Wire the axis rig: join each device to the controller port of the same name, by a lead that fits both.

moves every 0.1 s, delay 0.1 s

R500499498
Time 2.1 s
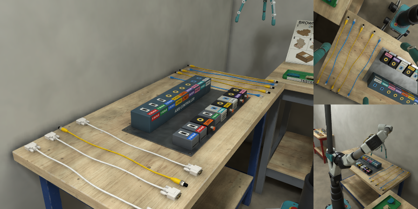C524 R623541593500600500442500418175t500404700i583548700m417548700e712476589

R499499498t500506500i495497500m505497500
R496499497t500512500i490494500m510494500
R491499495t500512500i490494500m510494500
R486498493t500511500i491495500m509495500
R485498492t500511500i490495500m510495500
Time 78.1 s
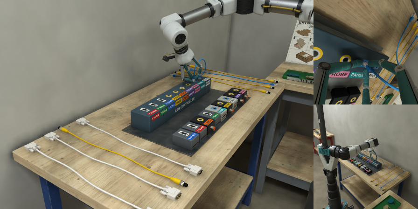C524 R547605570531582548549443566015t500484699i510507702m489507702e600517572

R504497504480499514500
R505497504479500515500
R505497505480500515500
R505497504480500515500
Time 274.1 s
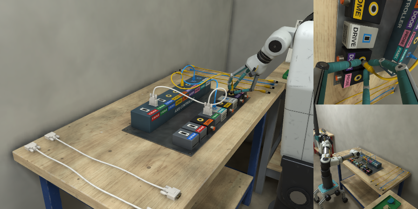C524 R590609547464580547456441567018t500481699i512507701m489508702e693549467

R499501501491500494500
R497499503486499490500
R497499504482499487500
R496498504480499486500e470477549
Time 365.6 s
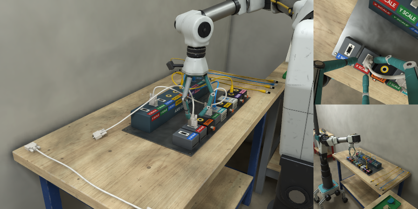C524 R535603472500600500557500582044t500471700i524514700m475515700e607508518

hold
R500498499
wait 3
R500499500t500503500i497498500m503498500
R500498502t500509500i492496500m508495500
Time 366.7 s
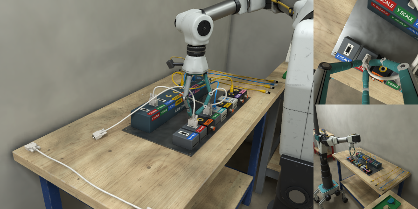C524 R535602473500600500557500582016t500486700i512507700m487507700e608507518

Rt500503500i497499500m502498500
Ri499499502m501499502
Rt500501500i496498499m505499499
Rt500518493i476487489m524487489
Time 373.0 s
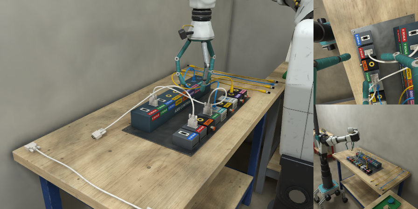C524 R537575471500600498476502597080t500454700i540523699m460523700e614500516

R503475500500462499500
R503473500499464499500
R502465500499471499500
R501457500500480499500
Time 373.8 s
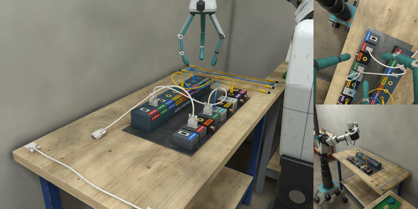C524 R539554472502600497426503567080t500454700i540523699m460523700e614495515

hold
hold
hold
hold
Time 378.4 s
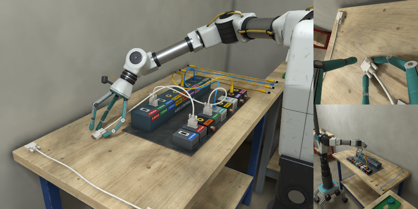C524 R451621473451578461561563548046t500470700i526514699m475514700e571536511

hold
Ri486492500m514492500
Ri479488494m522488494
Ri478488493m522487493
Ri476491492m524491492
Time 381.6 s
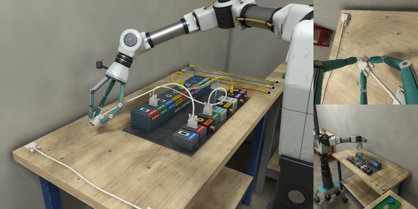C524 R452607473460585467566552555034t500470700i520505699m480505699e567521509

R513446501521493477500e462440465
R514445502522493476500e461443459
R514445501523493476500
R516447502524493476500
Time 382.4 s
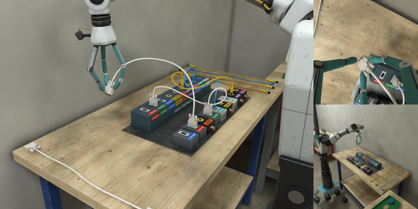C524 R464578478507599508566489575034t500470700i520505699m480505699e546490486

R554505519524493480500e497491491
R551517518521494483500e499502500
R544527515517495487500
R531537511511497492500
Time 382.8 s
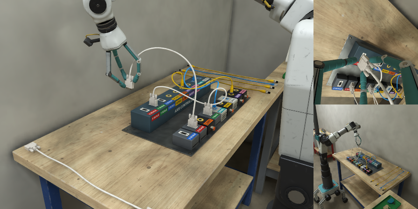C524 R479577484524592531556460573034t500470700i520505699m480505699e545485482

R521543507e495526510
R512542503e496532513
R507537501501500499500
R504527500
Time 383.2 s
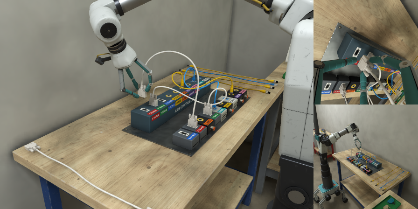C524 R490590489531585543549447569034t500470700i520505699m480505699e544492485

R502517499
R501509498
hold
hold
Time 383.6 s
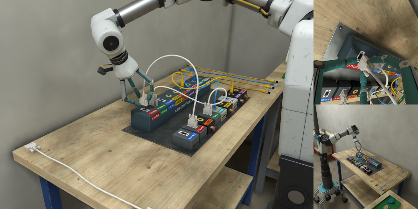C524 R491597490532584544549446569034t500470700i520505699m480505699e543497487

hold
hold
R501500499
R501502501
R502504502
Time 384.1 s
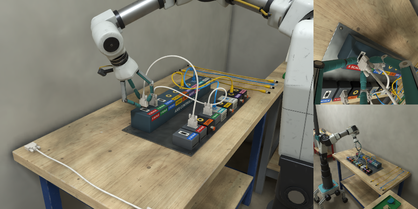C524 R491598490532584543549446569034t500470700i520505699m480505699e543497487

R503505503
R502505502
R502504500
hold
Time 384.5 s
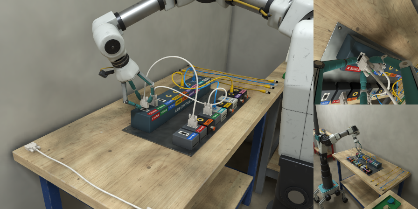C524 R491600491532584543549446569034t500470700i520505699m480505699e543498487

hold
hold
hold
R500501498
R500503498
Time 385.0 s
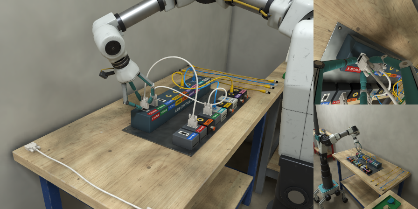C524 R491600491532584543549446569034t500470700i520505699m480505699e543499488

R500504498
R500503499
R501502499
hold
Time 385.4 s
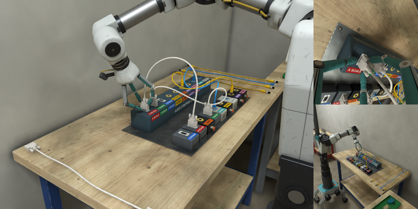C524 R491602491532584543549446569034t500470700i520505699m480505699e543499487

hold
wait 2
R500500498499500501500
R500500499497500502500
R501500500493500505500
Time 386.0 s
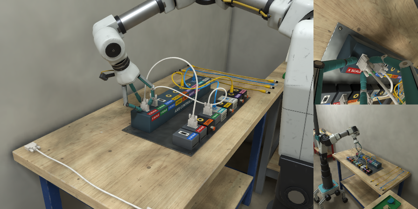C524 R491602491532584543549446569034t500470700i520505699m480505699e543500488

R502499501488500509500
R503498502483501512500
R504498504480501514500
R504498504479500515500
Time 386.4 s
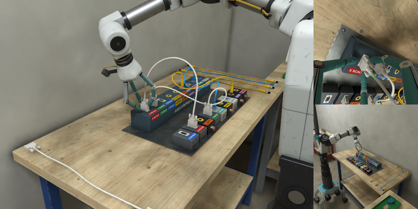C524 R491602491525590535553457574035t500470700i520506699m480506700e550499494

R504499504479500516500
R504500504479500515500
R504501504481500514500
R503502503485500511500
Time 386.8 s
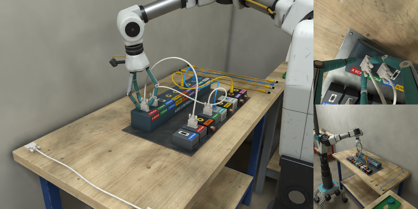C524 R491602491510599513558483580035t500470700i520506699m480506700e565502505

R502504501
R501505500495500504500
hold
hold
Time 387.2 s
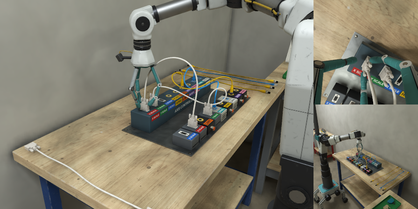C524 R491602491501600501558499581035t500470700i520506699m480506699e574505510

hold
Ri483496496m517496496
Ri494499499m506499499
Rt500499500i500501500m500501500
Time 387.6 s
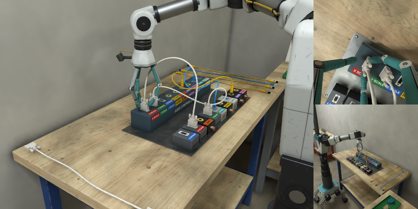C524 R491602491500600500558500581035t500470700i520505699m480506700e575506511

Rt500498500i501501500m499501500
Rt500497500i501502500m499501500
Rt500498500i501501500m499501500
Rt500501500i501501500
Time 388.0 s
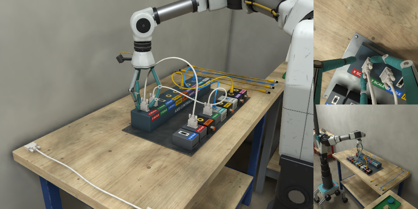C524 R491603491500600500558500581040t500468700i522507699m477507700e575506511

Rt500503500
Rt500503500
Rt500502500
hold
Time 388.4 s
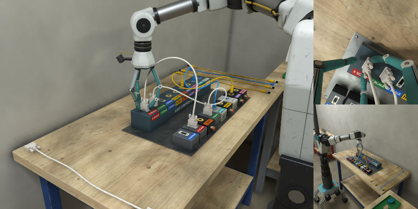C524 R491603491500600500558500581039t500471700i523507699m477507700e575506511

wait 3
R500498498
R500496498
R500493498
R500489498
R501486498i502503500m498503500
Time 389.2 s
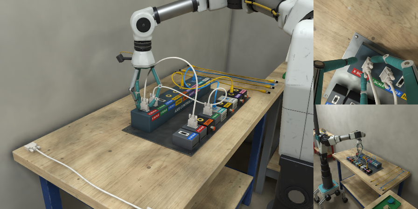C524 R491602491500600500558500581039t500471700i523507699m477507700e575506511

R501483498500499500500
R501483498i502503500m497504500e502492499
R500484499i501503500m499503500
R500487499i500503500m500503500
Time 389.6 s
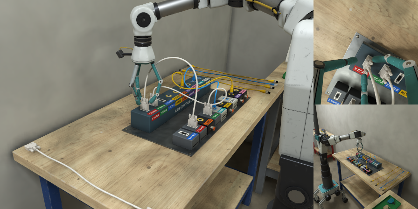C524 R491598491500600500558500582043t500471700i525510699m475511700e576504511

hold
Ri499502500
Rm501501499
R500498498
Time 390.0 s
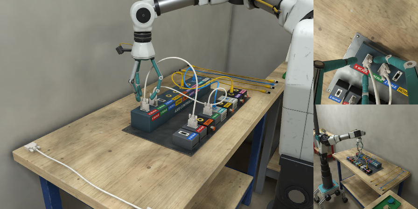C524 R491595491500600500558500582044t500471700i524514699m475514700e576502510

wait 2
R500498500t500506500i496497500m504497500
Rt500511500i491494500m509495500
R500498501t500512500i490494500m509494500
Rt500512500i490494500m510495500
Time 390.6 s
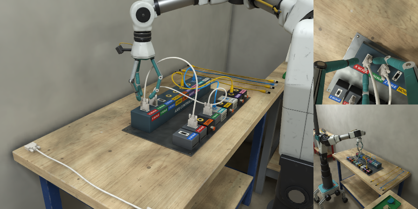C524 R491595491500600500558500582033t500478700i520511699m480512699e576502510

Rt500505500i496498500m508495500
Rt500505500i496498500m504498500
Rt500501500i499500500m499500500
Rt500508497i491495497m507496497
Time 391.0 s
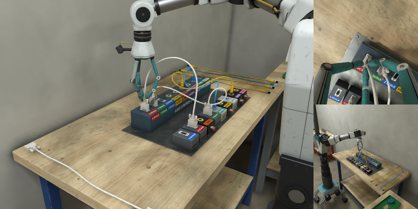C524 R491595491500600500558500582011t500488700i511506699m490506699e576502510

Rt500501500i499499500m501499500
Rt500504499i495497499m505497499
Rt500510496i486493494m514493494
Rt500501500i499500500m501500500
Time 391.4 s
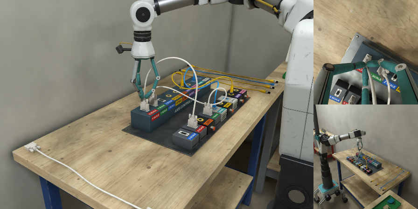C524 R491595491500600500558500582004t500493699i508504699m492504699e576502510

Rt500495502i501502501m499502501
Rt500494503m499502502
Rt500497501i500502501
Rm501501501
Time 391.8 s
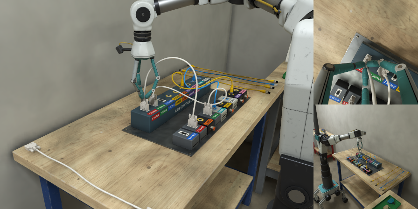C524 R491595491500600500558500582006t500491700i508504699m491505699e576502510

R501500498i500500501
R501501498i500499500
R501503497
R501505497m501500500
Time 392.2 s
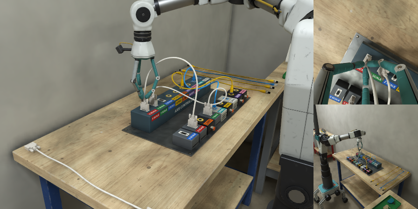C524 R491595491500600500558500582007t500491700i509505700m492505700e576502511

R500506497i499500499
R500508497m501500499
R500510498
R500513499
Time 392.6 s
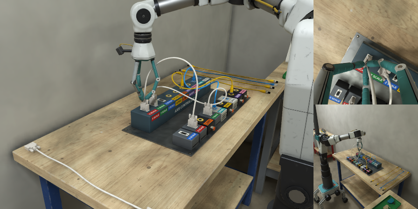C524 R491596491500600500558500582007t500491700i509504699m492505699e576503511

R500514499
R500515499
Ri499501502m501500502
hold
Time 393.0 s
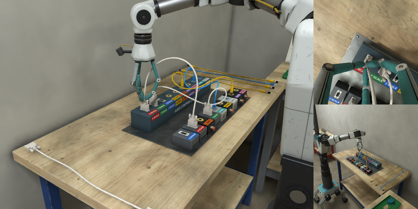C524 R491597491499600500558500582006t500491700i508504698m492505698e576503511

Rm500499503
R501514498i500501503
Rm500499503
Rm500499503
Ri501501503m500499504
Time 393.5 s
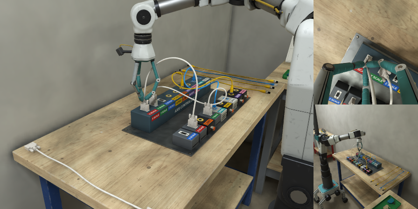C524 R491597491499600500558500582005t500491700i507504699m493505698e575503510

hold
R501514499t500496500i505503504m495502504
R500511499t500491500i511507503m489505503
R500508499t500488500i516510503m483508503
R500504499i519511503m481509503
R501502499i520511503m480509504
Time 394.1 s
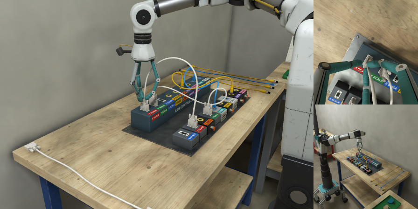C524 R491597491499600500558500582014t500481700i509506698m491507698e575503510

R502501499i518510503m482508504
Ri504501500m484508504
R503500498i494496499
R502498498i492495499m497502501
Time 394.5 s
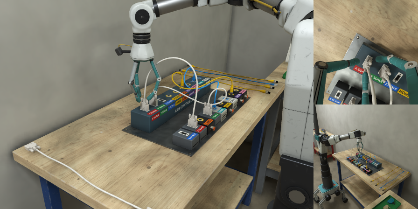C524 R490596491500600500558500582038t500477700i528517701m481510699e575503510

R501489498i494497499m508496498
R501484498i497498499m510495497
R501482498m507497498
R501484498
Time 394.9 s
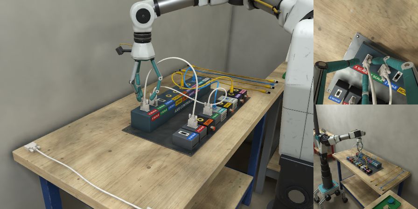C524 R491595491500600500558500582035t500477700i520512700m477512700e576503511

hold
hold
R500497499
hold
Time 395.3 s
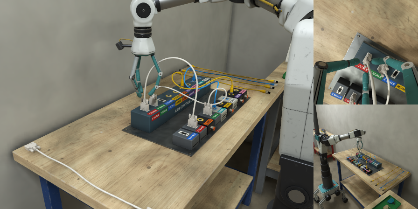C524 R491591491500600500558500582033t500477700i520511699m480511700e577501510

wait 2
Rt500497500i503502500m498502500
Rt500491500i508504500m493504500
R500498498t500486500i512507500m488507500
Rt500484500i514508500m486508500
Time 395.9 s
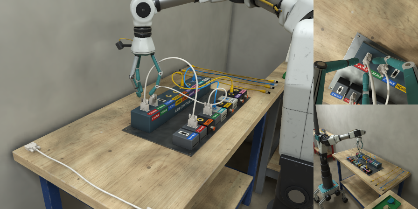C524 R491591491500600500558500582040t500473700i523513699m477513700e577501510

Rt500486500i513508500m487507500
Ri508505500
hold
hold
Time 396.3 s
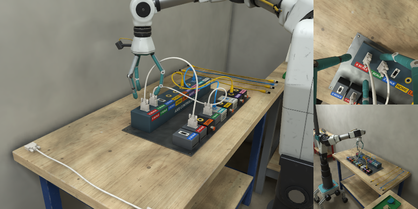C524 R491591491500600500558500582077t500455700i539523700m461522700e577501510

hold
R500496498
R501492498
R500483498
R501476499e503489498
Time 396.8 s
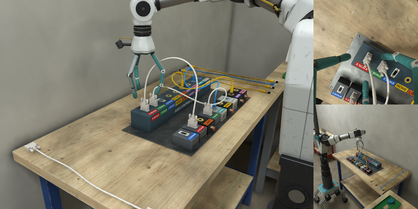C524 R491590491500600500558500582079t500454700i540523699m460523700e577501510

R500472499500503500500
R500472499500506500500
R500473499500511500500
R499476499500513501500
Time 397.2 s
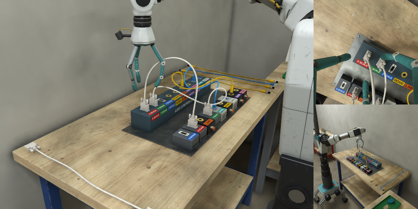C524 R491582491500600500560501580079t500454700i540523699m460523700e578497510

R500477499499515501500
R500478499499516501500
R500478500499516501500
R499478500500516501500
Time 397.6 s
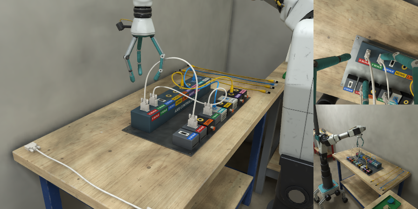C524 R491575491499600499572502569079t500454700i540523699m460523700e579494509

R500479500500516501500
R500478499499516500500
R500477500499516501500
R499474500499514501500
